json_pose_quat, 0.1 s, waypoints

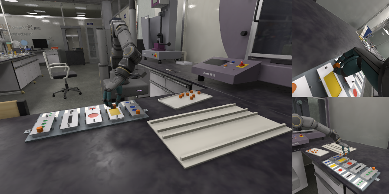R 581 -134 875, 3 -6 -100, 40 -91 7, 12, tips 13 27 104, 18 52 106, 4 51 105. Base. Camera 1146 -219 1112, -87 34 -35, 37 93 -1
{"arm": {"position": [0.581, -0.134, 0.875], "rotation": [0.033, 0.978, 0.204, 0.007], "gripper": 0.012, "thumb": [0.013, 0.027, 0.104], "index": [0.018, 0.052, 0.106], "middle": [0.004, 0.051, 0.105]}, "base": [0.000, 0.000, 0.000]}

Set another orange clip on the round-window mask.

{"arm": {"position": [0.595, -0.214, 0.864], "rotation": [0.036, 0.984, 0.174, 0.008], "gripper": 0.000, "thumb": [0.014, 0.032, 0.103], "index": [0.017, 0.046, 0.104]}, "base": [0.000, -0.001, 0.000]}
